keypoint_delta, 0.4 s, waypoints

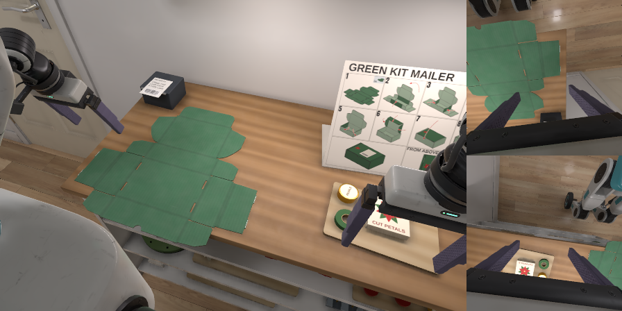R 252 431 183, 0 100 0, -95 0 31, 128. L -366 496 559, 14 95 29, -95 5 31, 128. Base. Camera 647, 0 75 67, 100 0 0

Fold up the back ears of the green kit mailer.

R456568580455523518472465547 L495498505493490510492505506
